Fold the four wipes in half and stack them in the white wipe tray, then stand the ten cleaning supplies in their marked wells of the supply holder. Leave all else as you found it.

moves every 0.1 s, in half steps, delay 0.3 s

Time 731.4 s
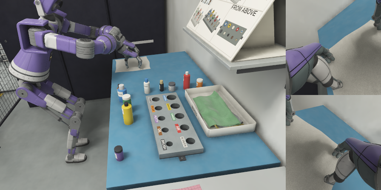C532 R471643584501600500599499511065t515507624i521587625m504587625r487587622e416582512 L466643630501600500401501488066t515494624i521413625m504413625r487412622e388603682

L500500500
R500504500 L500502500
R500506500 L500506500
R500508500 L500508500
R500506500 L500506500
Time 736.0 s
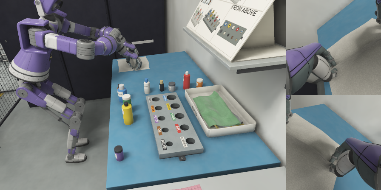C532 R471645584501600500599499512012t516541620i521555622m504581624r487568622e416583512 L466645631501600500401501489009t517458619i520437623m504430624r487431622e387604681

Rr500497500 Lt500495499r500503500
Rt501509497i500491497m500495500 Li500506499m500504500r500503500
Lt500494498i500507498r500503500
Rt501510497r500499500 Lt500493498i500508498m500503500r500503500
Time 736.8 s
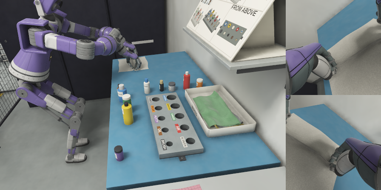C532 R471645584501600500599499512008t516541621i521554624m504574624r487563622e416584512 L466645631501600500401501488000t517454620i521440624m504441623r488440622e387604681

R499502502500500500500t502517492r500498500 L498502499i499513495
R499502502t502518492i498484493m500497499r500497500 L500502500t501485493i500514495m500504499r500502500
Rm500498500 Li500515495
Lt501484493
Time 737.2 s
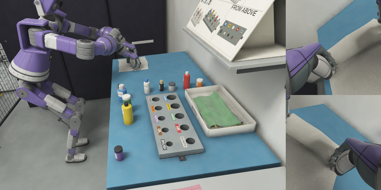C532 R471645584501600500599499511004t516542621i522554625m504568623r487561622e416583512 L466645630501600500401501488000t517454620i520440624m504443623r488443622e387604681

Rt503516493i495484494m500499500r500499500 L500502500m500504499r500501500
Rm500498500r500498500 Li499516494r500501500
Rt504516493i495483494 L500502500t501483492m500505498r500502500
Ri497482493m500498500r500498500 Li499517494
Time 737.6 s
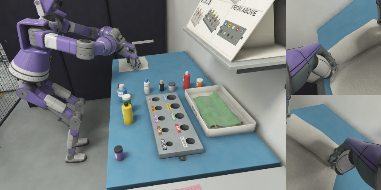C532 R471645584501600500599499511000t514546620i525553625m504565623r487558622e416583512 L466645631501600500401501488000t518454621i521441625m504445623r488445622e387604681

Rt506518492i498481492m500498500r500498500
Rt508519492i500480492m500498500r500498500
Rt509520491i502479491r500498500 Lt500482491m500505498r500501500
Rm500498499r500498500 Li498517493
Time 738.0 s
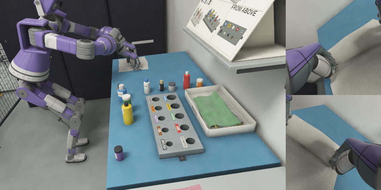C532 R471645585501600500599499512000t510545621i519553626m504563623r487556622e416583512 L465645630501600500401501488000t518453621i522440625m504445624r488446622e387604681

Rt506521491i497480491m500498499r500498500
Li498518493
Lm501504498
Rm500498500
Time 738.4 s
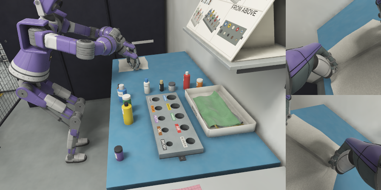C532 R471645584501600500599499512000t511545621i521552626m504562623r487554622e416583512 L466645630501600500401501488000t518453621i522440626m504446623r488447622e387604681

R502502497r500499500
R502500497 L500500500
R501496498500500500500m500497499 L500496500
R501492498t507521490i498478490 L500490500
R503486499 L500486500
R502482501500498500500 L500482500
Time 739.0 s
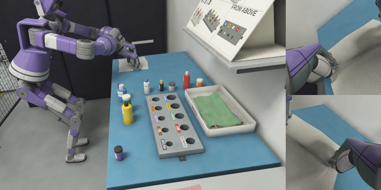C532 R471645584501600500599499512000t511546622i521552626m504561623r487552622e416583512 L465645630501600500401501488000t518453621i523441626m504447623r488448622e387604681

R501480503 L500480500
R500478500 L501480498
R500478500 L498480499
R500480500 L500480500
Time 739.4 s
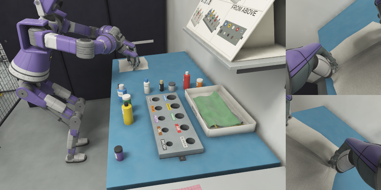C532 R471642585501600500599499512000t511547622i521552626m504561623r487552622e416582512 L465642630501600500401501488000t518453621i523441626m504447623r488448622e388603681

R500480500 L502480501
R501480498m501497499 L500480500
R501478498 L500480500
R500482500 L500482500
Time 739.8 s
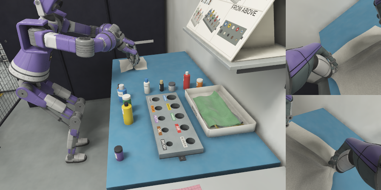C532 R471638585501600500599499512000t510547621i521551626m504561623r487552622e417580512 L465638630501600500401501488000t518453621i523441626m504447623r488448622e389602682

R500486500 L500484500
R500490500 L500490500
L500494500
R500498500
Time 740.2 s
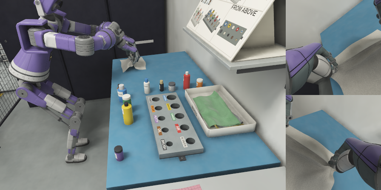C532 R471634585501600500599499512000t510548621i521551626m504562623r487552622e417578511 L465634630501600500401501488000t518453621i523441626m504447623r488448622e390600682

hold
hold
R500496500 L500498500498498499500
R500494500 L500494500
R500488500 L500488500
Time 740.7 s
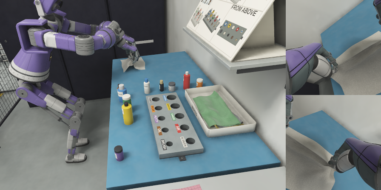C532 R471632585501600500599499512000t510548621i521550626m504562624r487552622e417577511 L465632630501600500401501488000t518453621i523441626m504447623r488448622e390600682

R499482502 L500482500
R499474502500502500500 L501476498
R499470502501502498500 L501470498501500498500
R499464502499500497500 L500464500
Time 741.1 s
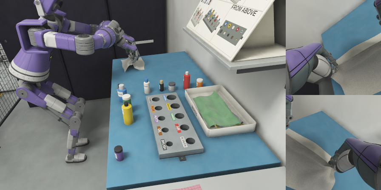C532 R471630585501600500599499512000t509548621i521550625m504562624r487552622e417577511 L465630630501600500401501488000t518453621i523441626m504447623r488448622e390599682

R500458500499500497500 L498458499499500497500e507478504
R497456501499500497500r500499500 L497454501499500497500e507478504
R496454499501500496500 L497454501501500496500e507478504
R496454499501500496500 L496456499501500496500
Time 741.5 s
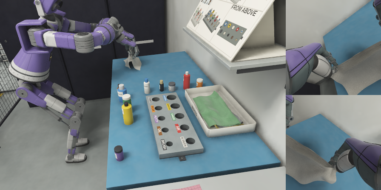C532 R471623585502600500599498512000t509549621i521548625m504563624r487552622e417574511 L466624629502600500401502488000t518453621i523441626m504447623r488448622e392597681

R497456498501500496500 L494454498501500496500
R494456498501500496500 L493454500501500496500
R491456499501500496500 L493456500502500494500
R489454498500500493500 L489456498500500493500
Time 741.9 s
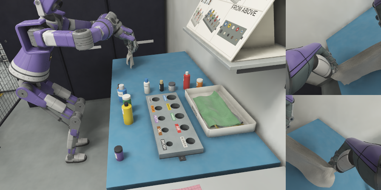C532 R470614585505600501599495512000t509549621i521547625m504563624r487551622e417569510 L465614629505600500401505488000t518453621i523441626m504447623r488448622e393592682

R487456498501500491500 L487456498500500493500
R482458498501500491500 L484458499501500491500
R481458497501500491500 L481460500501500491500
R481458497501500491500 L478458497502500489500
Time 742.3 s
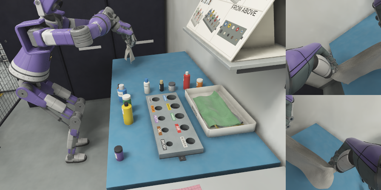C532 R469605585509600501599491512000t509549621i521547625m504563624r487551622e416565509 L463605629509600500401509488000t518453621i523441626m504447623r488448622e394589683

R478460497501500491500 L478458497502500489500
R478462497501500488500 L478462497502498489500
R478462497501500488500 L477464499502500489500e497482508
R478468497501500491500 L477468499501500491500e497482508
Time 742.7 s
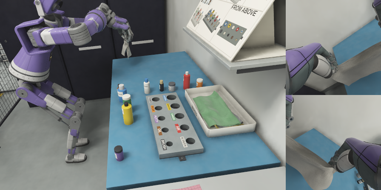C532 R464595584517599502598483511000t509549621i521547625m504563624r487551622e415562507 L459595628518598502402518488000t518453621i523441626m504447623r488448622e394586684

R478472497501500491500 L479472498501500491500e497486508
R482480498500500493500 L482478498500500493500
R487484498500500493500 L487484498499500494500
R491488499 L491490499501500496500
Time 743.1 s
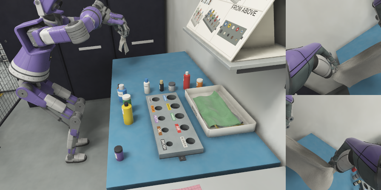C532 R461588584524597503596476511000t509549621i521547625m504563624r487551622e414558505 L455588628524597503404524488000t518453621i523441626m504447623r488448622e393583686

R494494498 L496494499
R497498498500500500500 L497496501
hold
R500500500 L500500500
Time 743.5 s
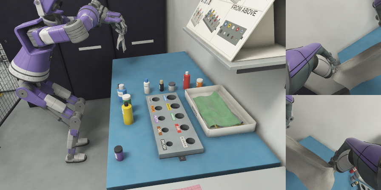C532 R458585584529596503595471511000t509549621i521547625m504563624r487551622e413557504 L452585628529596503405529488000t518453621i523441626m504447623r488448622e393582686

hold
hold
R500500500
hold
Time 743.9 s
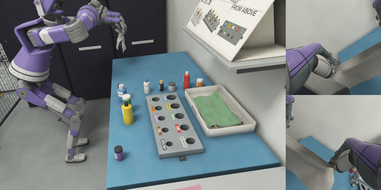C532 R457584583529596503595471511000t509549621i521547625m504563624r487551622e413557504 L452584628529596503405529488000t518453621i523441626m504447623r488448622e393582686

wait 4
B501498500
B501496500
B502494500
B503492500
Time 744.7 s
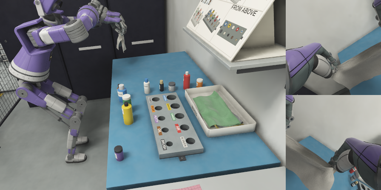C532 R457584584529596503595471511000t509549621i521547625m504563624r487551622e413557504 L452584628529596503405529488000t518453621i523441626m504447623r488448622e393582686

B504489500
B505487500
B505485500
B506483500
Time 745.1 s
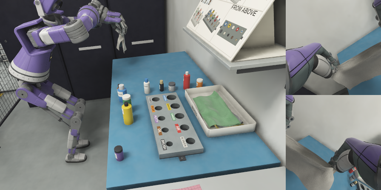C532 R458584581529596503595471511000t509549621i521547625m504563624r487551622e414557502 L453584625529596503405529488000t518453621i523441626m504447623r488448622e394582684

B506481500
B507479500
B508477500
B509476500
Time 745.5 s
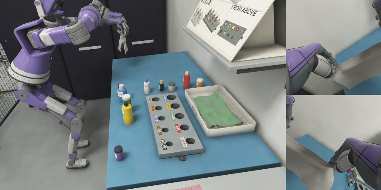C532 R462584575529596503595471511000t509549621i521547625m504563624r487551622e417557496 L456584619529596503405529488000t518453621i523441626m504447623r488448622e397582678

L500500500 B509474500
B510472500
B510471500
B511469500
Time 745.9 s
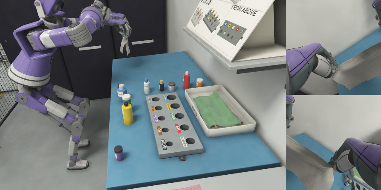C532 R466584565529596503595471511000t509549621i521547625m504563624r487551622e421557487 L461584609529596503405529488000t518453621i523441626m504447623r488448622e401582669

B511467501
B512466501
B512466500
B513464500
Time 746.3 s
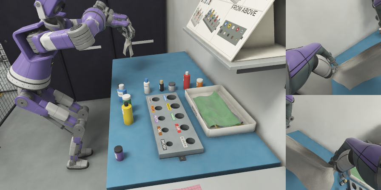C532 R471584555529596503595471511000t509549621i521547625m504563624r487551622e427557475 L466584599529596503405529488000t518453621i523441626m504447623r488448622e407582657

B513463500
B513462500
B514461500
B514460500
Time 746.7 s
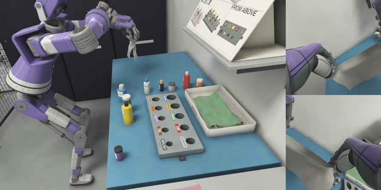C532 R479584539529596503595471511000t509549621i521547625m504563624r487551622e434557461 L474584583529596503405529488000t518453621i523441626m504447623r488448622e414582643

B514459500
B514459500
B514459500
B515459500
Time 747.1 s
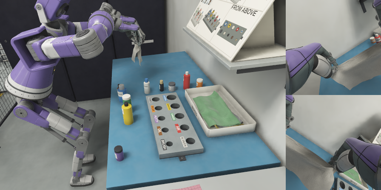C532 R486584525529596503595471511000t509549621i521547625m504563624r487551622e442557445 L480584569529596503405529488000t518453621i523441626m504447623r488448622e421582627

B515458500
B515458500
B514459501
B514459501
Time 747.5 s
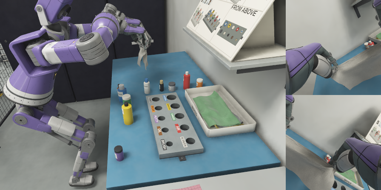C532 R495584506529596503595471511000t509549621i521547625m504563624r487551622e450557428 L490584550529596503405529488000t518453621i523441626m504447623r488448622e430582611

B514459500
B514460500
B514460500
B514460500
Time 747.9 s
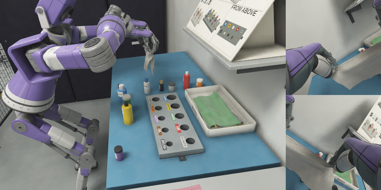C532 R503584489529596503595471512000t509549621i521547625m504563624r487551622e458557412 L498584533529596503405529488000t518453621i523441626m504447623r488448622e438582594

B514462500
B513463500
B513464500
B512465500
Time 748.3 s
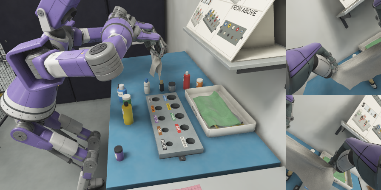C532 R511584473529596503595471511000t509549621i521547625m504563624r487551622e466557395 L506584517529596503405529488000t518453621i523441626m504447623r488448622e446582578

B512466500
B511468500
B511469500
B510470501
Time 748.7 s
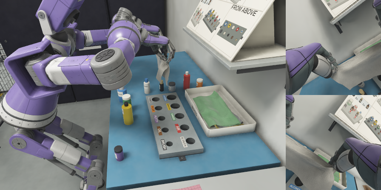C532 R518584458529596504595471511000t509549621i521547625m504563624r487551622e473557381 L513584502529596503405529488000t518453621i523441626m504447623r488448622e453582563

B510472501
B509474500
B509475500
B508477500
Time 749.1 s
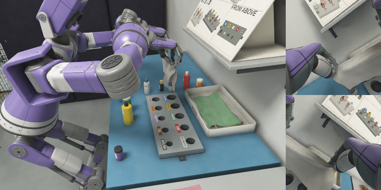C532 R524584448529596504595471512000t509549621i521547625m504563624r487551622e480557368 L518584492529596503405529488000t518453621i523441626m504447623r488448622e459582550

B507480500
B506482500
B506483500
B505485500
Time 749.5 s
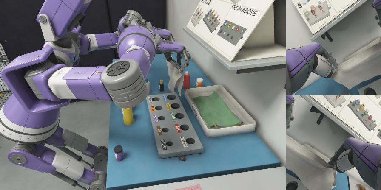C532 R529584436529596504595471512000t509549621i521547625m504563624r487551622e485557358 L524584480529596503405529488000t518453621i523441626m504447623r488448622e464582540

B505487500
B504489500
B503492500
B502494500
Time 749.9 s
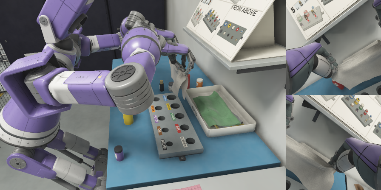C532 R532584430529596504595471512000t509549621i521547625m504563624r487551622e488557351 L527584474529596503405529488000t518453621i523441626m504447623r488448622e467582533

B501496500
hold
hold
hold
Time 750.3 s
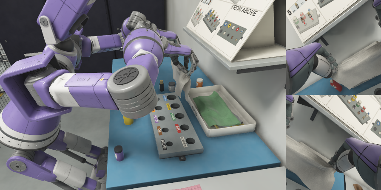C532 R534584427529596504595471512000t509549621i521547625m504563624r487551622e490557347 L528584471529596503405529488000t518453621i523441626m504447623r488448622e469582530

hold
hold
hold
R500502500 L500502500
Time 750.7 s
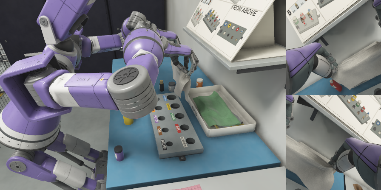C532 R534584427529596504595471512000t509549621i521547625m504563624r487551622e490557347 L528584471529596503405529488000t518453621i523441626m504447623r488448622e469582529

R500504500 L501504498
R501508498501500503500 L502508497501500503500
R502510497 L502510497
R503514495499500504500i498484492 L503514495499502504500
R504518493499502504500 L504518493499502504500
R504524493498502506500 L507524493498502506500
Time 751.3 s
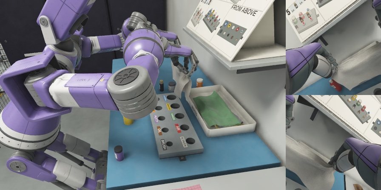C532 R534585427528596504595472512000t509549621i521547624m504563624r487551622e490557347 L529585470528596503405528488000t518453621i523441626m504447623r488448622e469582529

R506528492498502506500 L508528491500502507500
R507532490500500507500 L509532489500502507500
R509534489500500507500 L509534489500500507500
R509538489499500509500 L511538488499500509500
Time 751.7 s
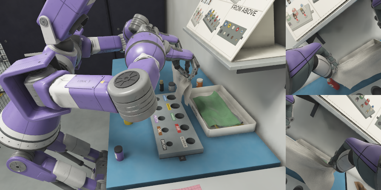C532 R535589425525597503596475511000t509549621i521546624m504563624r487551622e490559346 L529589469525597503404525489000t518453621i523441626m504447623r488448622e470584528

R509540489499500509500 L511540488499500509500
R511542488499500509500m500495498 L513542487500500507500
R511542488498500506500 L513540487498500506500
R513542487498500506500 L513542487498500506500
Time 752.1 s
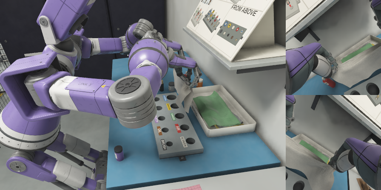C532 R536596423519598502598481511000t509549621i521546624m504563624r487551622e490562345 L531596467519598502402519489000t518453621i523441626m504447623r488448622e471587526

R513542487500500507500 L512540489500500507500e503510492
R516538491500500507500 L514538493500500507500
R518534495 L517534497
R523530501499500502500 L522532500499500502500
